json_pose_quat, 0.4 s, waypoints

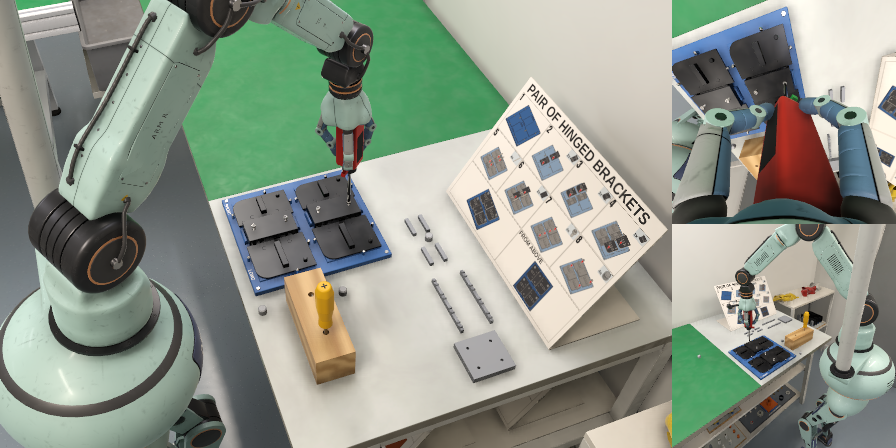R 462 224 967, 1 -2 -100, 68 -73 3, 36, tips 0 -20 144, 26 13 146, -26 13 146. Base. Camera 72 -754 1927, 24 63 -74, 93 -36 -1
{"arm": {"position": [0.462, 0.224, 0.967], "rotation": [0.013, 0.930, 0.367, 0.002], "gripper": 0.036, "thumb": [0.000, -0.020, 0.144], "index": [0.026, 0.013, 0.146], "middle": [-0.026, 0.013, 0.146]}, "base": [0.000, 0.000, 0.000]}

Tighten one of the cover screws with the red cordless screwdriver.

{"arm": {"position": [0.462, 0.224, 0.959], "rotation": [0.013, 0.930, 0.367, 0.000], "gripper": 0.021, "thumb": [0.000, -0.003, 0.136], "index": [-0.009, -0.001, 0.126], "middle": [0.009, -0.001, 0.126]}}
